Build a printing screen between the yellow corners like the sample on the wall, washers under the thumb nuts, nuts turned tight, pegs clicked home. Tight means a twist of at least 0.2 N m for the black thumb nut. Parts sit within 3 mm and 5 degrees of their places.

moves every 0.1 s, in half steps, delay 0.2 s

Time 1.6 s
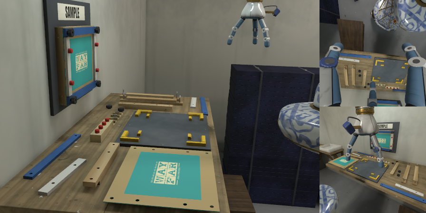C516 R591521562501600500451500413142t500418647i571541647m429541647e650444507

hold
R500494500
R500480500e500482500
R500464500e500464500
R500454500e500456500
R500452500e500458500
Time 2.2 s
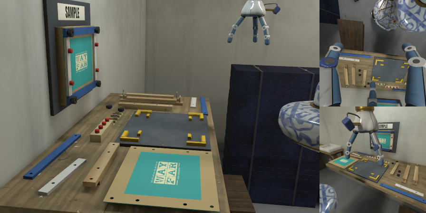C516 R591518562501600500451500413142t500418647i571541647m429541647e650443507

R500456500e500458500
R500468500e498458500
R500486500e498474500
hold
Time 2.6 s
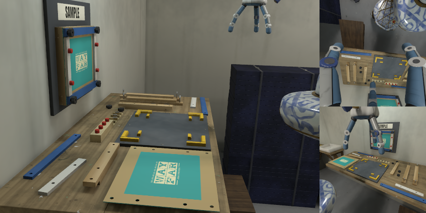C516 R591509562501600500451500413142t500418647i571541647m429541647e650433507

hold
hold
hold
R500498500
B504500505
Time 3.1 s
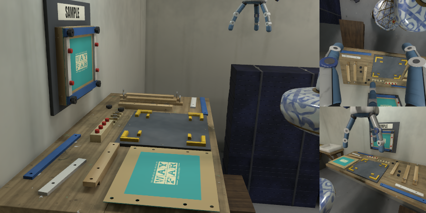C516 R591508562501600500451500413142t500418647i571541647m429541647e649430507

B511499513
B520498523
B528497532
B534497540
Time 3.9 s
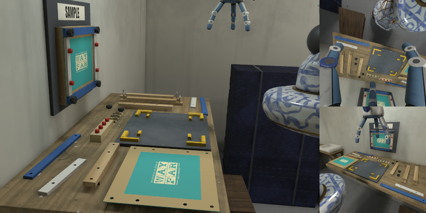C516 R566507559501600500465500406142t500418647i571541647m429541647e634430514

B540497548
B536497544
B531498538
B525498529
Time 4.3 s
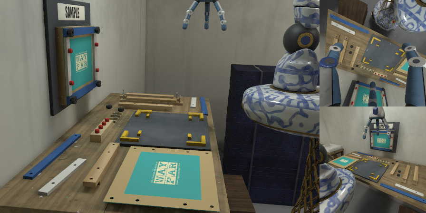C516 R542508553501600500480500402142t500418647i571541647m429541647e616430518

B517499519
B508499509
hold
hold
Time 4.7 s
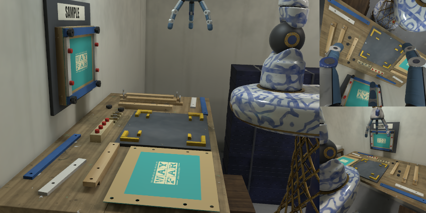C516 R530508549501600500487500401142t500418647i571541647m429541647e605430520

hold
hold
R491514516t500504500i497498500m503498500
R484532537t500509500i492495500m508495500
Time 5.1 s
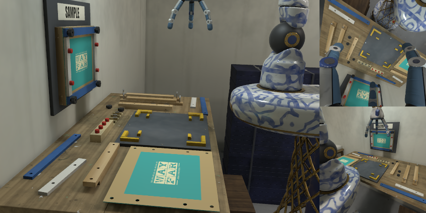C516 R529507548501600500487500401142t500418647i571541647m429541647e604430520

R475548553t500512500i490494500m510494500
R471556562t500510500i491495500m509495500
R470558566t500507500i491495500m509495500
R469560569t500505500i491495500m509495500
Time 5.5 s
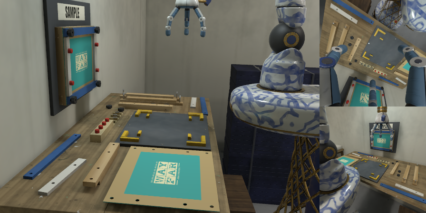C516 R526515557501600500487500401126t500429647i562535647m438535647e597431521

R469560569t500505500i491495500m509495500
R470562568t500506500i491495500m509495500
R470562566500500502500t500507500i491495500m509495500
R468562567t500508500i491495500m509495500
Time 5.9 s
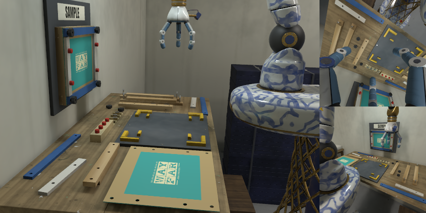C516 R520527570502600499487499401108t500436647i552530647m448530647e581435526

R468560567t500508500i490494500m510494500
R468560567t500508500i490494500m510494500
R470562566t500508500i491495500m509495500
R470564566t500508500i495497500m505497500
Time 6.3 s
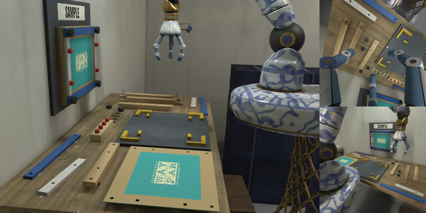C516 R513540584502600499487499401085t500445647i542524647m458524647e567443535

R468564567t500510500i497498500m503498500
R468562567t500504499i494497498m506497498
R470562564t500515497i480489493m520489493
R470564564501500504500t500504500i500501500m500501500
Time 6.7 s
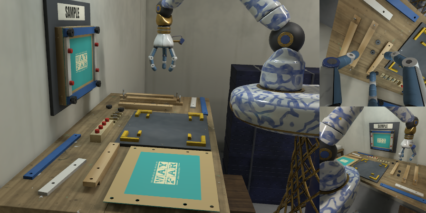C516 R506556601502600499487499401064t500457647i534519647m466519647e555455546

R470566564t500509499i495497499m505497499
R472566564t500497501i510506503m490506503
R471566562
R474564557
